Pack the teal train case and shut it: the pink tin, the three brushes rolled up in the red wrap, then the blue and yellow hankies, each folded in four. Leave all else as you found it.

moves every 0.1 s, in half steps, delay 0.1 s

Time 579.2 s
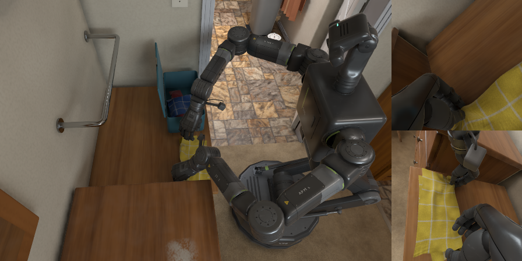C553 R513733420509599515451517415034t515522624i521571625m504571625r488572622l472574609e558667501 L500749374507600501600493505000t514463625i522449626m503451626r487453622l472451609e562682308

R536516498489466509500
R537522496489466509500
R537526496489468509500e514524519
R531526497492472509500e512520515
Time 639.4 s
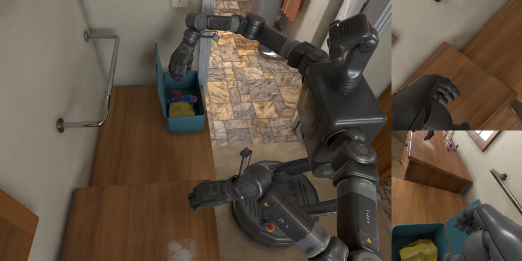C553 R498686463495600492449491415050t515515624i521579625m504579625r488580621l472582610e576664524 L522697329500600500599500487050t515486624i521421625m504420625r487420621l473419610e604663273

R492454494504528498500
R489454495504528498500
R487458494503528499500
R485464494501530498500
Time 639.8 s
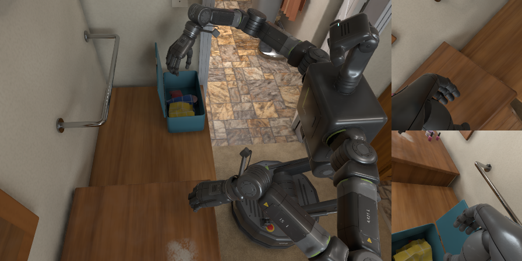C553 R496677462496600495432494427050t515515624i521579625m504580625r488580621l472582610e575657522 L522697329500600500599500487050t515486624i521421625m504420625r487420621l473419610e604663273

R483474493501530498500
R480482494500530500500
R473488494500532500500
R466494494499534502500
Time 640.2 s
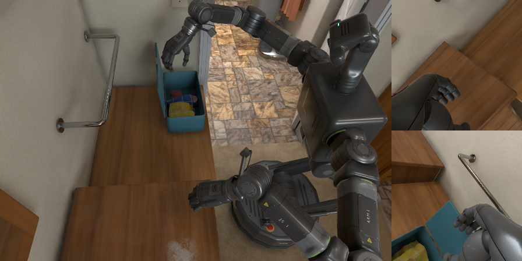C553 R491672461496600497418495444050t515515624i521579625m504580625r488580621l472582610e572653520 L522697329500600500599500487050t515486624i521421625m504420625r487420621l473419610e604663273

R455496491501536503500
R446498490501538503500e473478462
R442498489499538504500
R442498492499536504500
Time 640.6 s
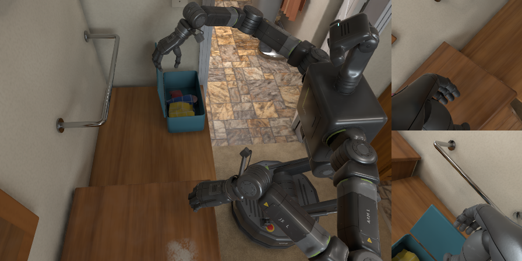C553 R481672459494600498406494467050t515515624i521579625m504580625r488580621l472582610e568650514 L522697329500600500599500487050t515486624i521421625m504420625r487420621l473419610e604663273

R451498493499530504500
R465498495501522503500
R482498498501514503500
hold
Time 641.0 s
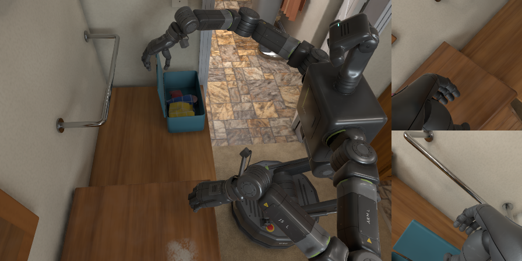C553 R471672457492600499401492486050t515515624i521579625m504580625r488580621l472582610e562647505 L522697329500600500599500487050t515486624i521421625m504420625r487420621l473419610e604663273

hold
hold
R501498503
hold
